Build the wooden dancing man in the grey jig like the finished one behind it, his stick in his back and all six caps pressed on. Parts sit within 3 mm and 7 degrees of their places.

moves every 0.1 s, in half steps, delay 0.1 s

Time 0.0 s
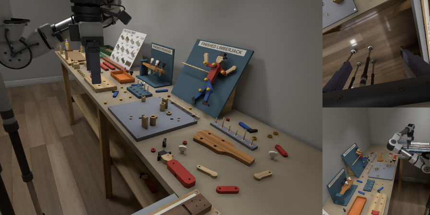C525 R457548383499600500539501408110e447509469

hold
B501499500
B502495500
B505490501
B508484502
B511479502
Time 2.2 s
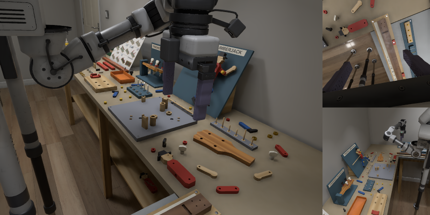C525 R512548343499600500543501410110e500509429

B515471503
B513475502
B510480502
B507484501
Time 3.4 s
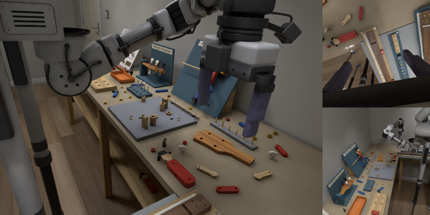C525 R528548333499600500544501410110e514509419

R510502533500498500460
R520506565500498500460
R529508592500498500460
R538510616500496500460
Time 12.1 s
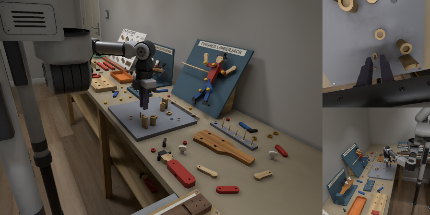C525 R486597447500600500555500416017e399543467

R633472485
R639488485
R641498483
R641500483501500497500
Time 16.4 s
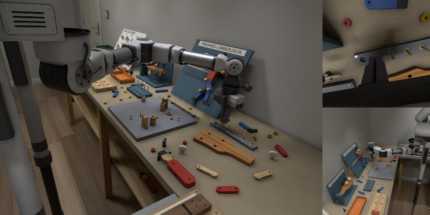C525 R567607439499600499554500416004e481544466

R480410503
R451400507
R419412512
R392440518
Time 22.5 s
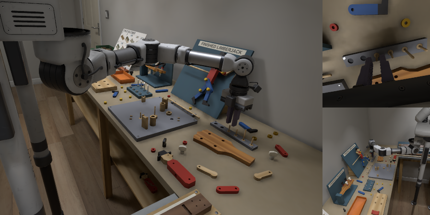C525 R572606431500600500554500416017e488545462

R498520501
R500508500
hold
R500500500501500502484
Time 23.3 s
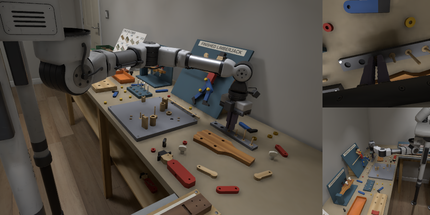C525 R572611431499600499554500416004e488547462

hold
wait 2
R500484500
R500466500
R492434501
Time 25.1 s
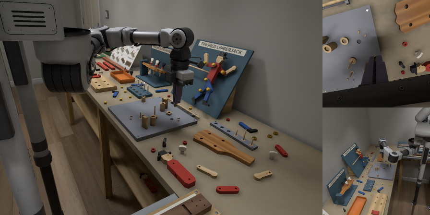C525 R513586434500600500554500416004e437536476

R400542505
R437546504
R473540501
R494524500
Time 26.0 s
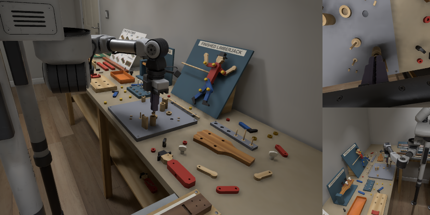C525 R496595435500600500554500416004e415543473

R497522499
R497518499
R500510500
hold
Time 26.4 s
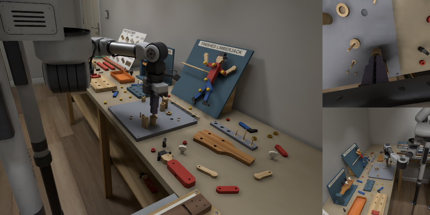C525 R495599435500600500554500416004e414545473

hold
hold
R500500500500500500513
hold
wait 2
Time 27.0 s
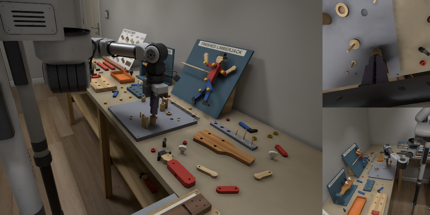C525 R496599435500600500554500416004e414545473

hold
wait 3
R502486499
R508472499
R537458495500496500500
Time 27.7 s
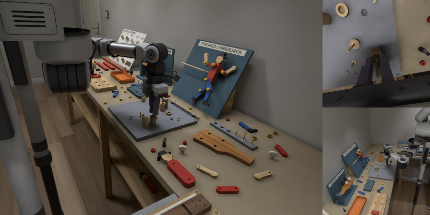C525 R496599435500600500554500416017e414545473

R569456492500492500500
R603466486500490500500
R622482483500490500500
R630494482500488500500
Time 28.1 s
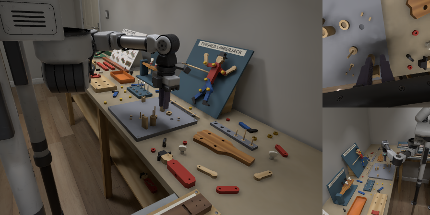C525 R508591433500600500558500419017e429539475

R632498482501488497500
R632500482501488497500
R632500483501488497500
R632500483499488498500
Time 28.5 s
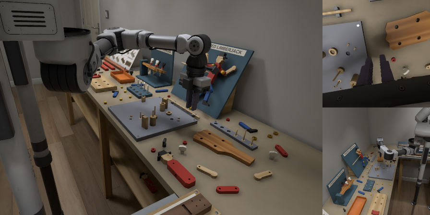C525 R534590430500600500564500423017e456536474

R632502483499488498500
R631510484501488497500
R627524486501488497500
R604546487501490497500
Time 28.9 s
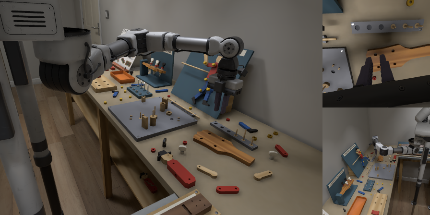C525 R560590426499600499571500429017e479536466

R576566491502492499500
R542564498
R517548500499498498500
R501526504
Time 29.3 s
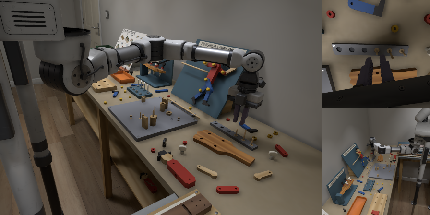C525 R576601424499600500574501433017e493541458

R499510503
hold
hold
R500512500
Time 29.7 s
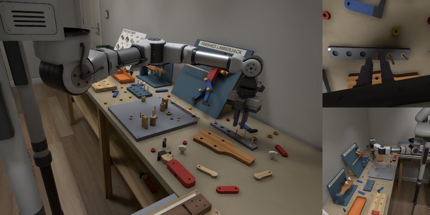C525 R577604424500600500575500433017e493543458

R498524501501500502500
R498534501
R500532500
R500520500
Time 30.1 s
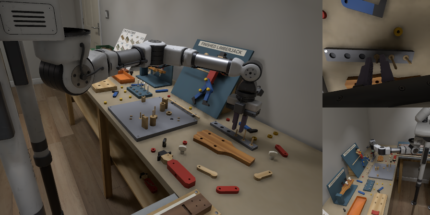C525 R576609424499600500575501433017e493545458

hold
hold
R500500500498500501484
hold
hold
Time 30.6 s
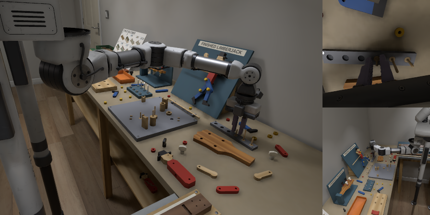C525 R576611424499600499575500433016e493546458

hold
hold
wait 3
R500486500
R498468501e500488500
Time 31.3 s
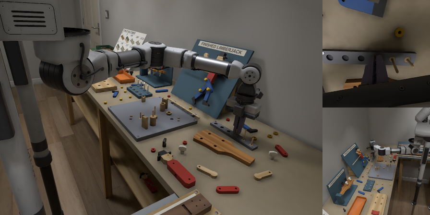C525 R576610424499600499575500433004e493546458

R492436503e493476505
R481414507
R457402518
R429414528502500499500
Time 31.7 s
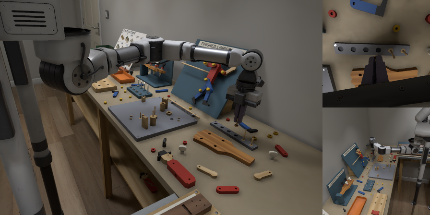C525 R574597425499600499575500433004e492541459

R404438539
R389464547
R380486550
R378498551
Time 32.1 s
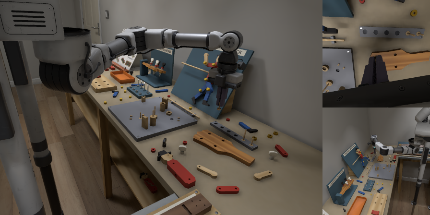C525 R555586433500600500575500433004e475534468

R376504552
R378510551
R382528550
R392548544
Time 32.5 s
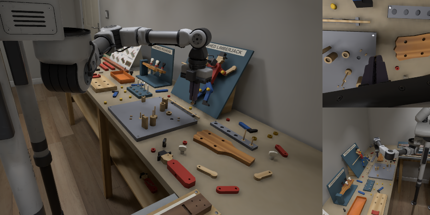C525 R531586443501600500575500433004e450535475

R419572534
R448584521
R476574509
R491550503
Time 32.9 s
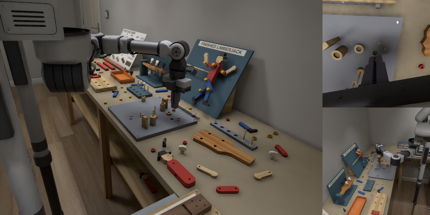C525 R516602449500600500575500433004e430544476

R498522501e497518503
hold
R500500500
hold
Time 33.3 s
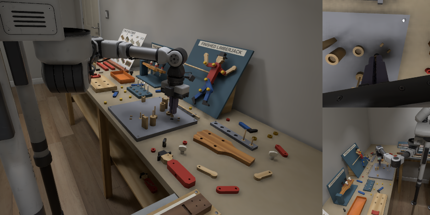C525 R515605449500600500575500433004e429546476

hold
R502510499
R501518497
R499522498498500501500
R497518499
hold
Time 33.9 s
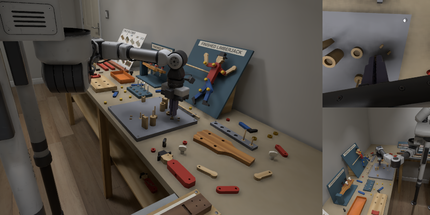C525 R515608449500600500575500433004e429548476

R500504500
hold
hold
hold
R500500500500500500512
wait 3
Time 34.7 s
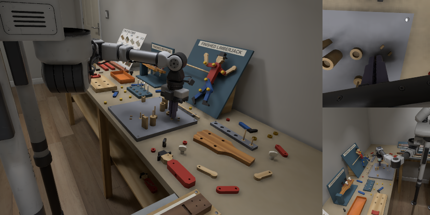C525 R515609449500600499575500433004e429549476

hold
hold
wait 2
R502486499
R504470499
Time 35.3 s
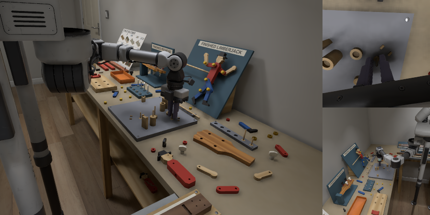C525 R515609449500600499575500433016e429549476

R511444494
R525426487
R554422474
R583436459
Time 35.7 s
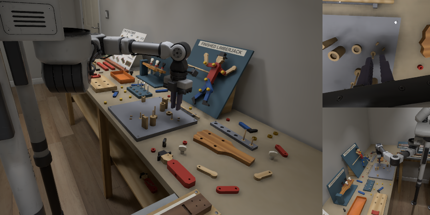C525 R519597447500600499575500433016e432543476

R603460450
R612480444502500499503
R614494444
R615500443
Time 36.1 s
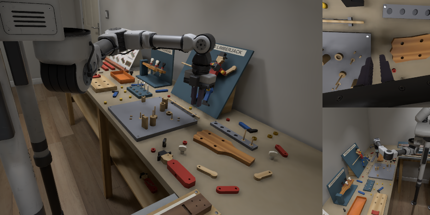C525 R539590437499600500575500433017e454537475

R614500445
R614502445
R614506445
R612512446
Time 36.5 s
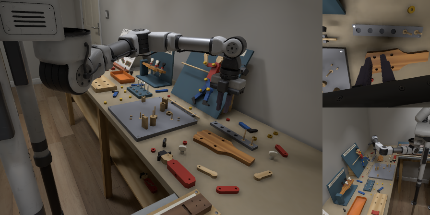C525 R562590426499600500575501433019e479536466

R598528453
R578542463
R546546479
R519538493
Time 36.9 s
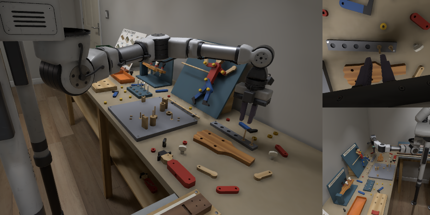C525 R580596417499600500575501433019e497538454

R503522501
R501508502
R501502502499500498500
hold
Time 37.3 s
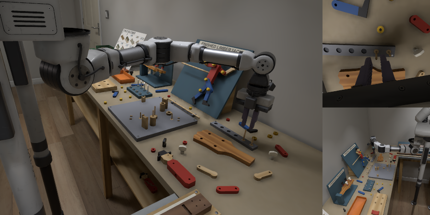C525 R581600417499600500575500433019e499541453

hold
R498508501
R498518501
R498530501
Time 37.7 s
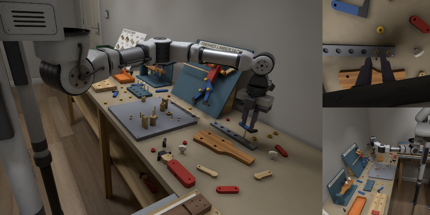C525 R581601417500600500575500433019e499541453

R500536500499500503500
R500534500
R500526500
hold
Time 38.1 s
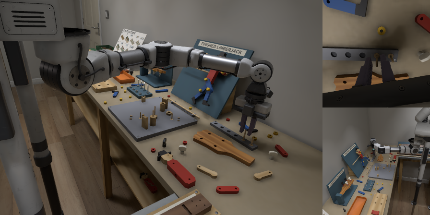C525 R581607417499600499575500433019e499544453

R500504500
hold
R500500500500500500481
hold
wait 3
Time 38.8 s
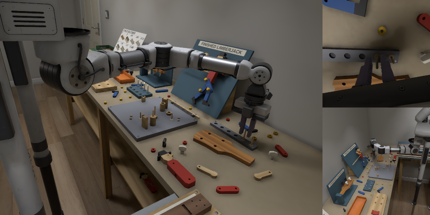C525 R581608417499600499575500433014e499545453

hold
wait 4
R500486500
R500468500
R495438504
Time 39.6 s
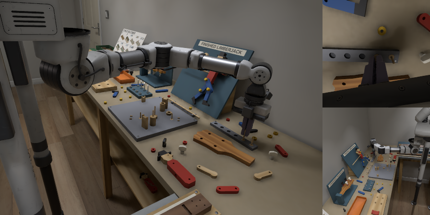C525 R581608417499600499575500433004e499545453

R484414508e484464510
R460402525
R436410540500500500500
R412436556
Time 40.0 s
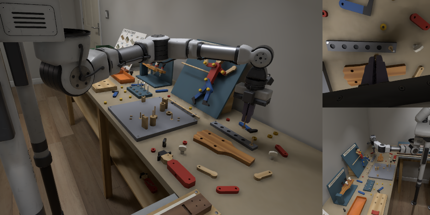C525 R578592419499600499575500433004e496538456

R398464565
R389488570
R389496570
R388502571
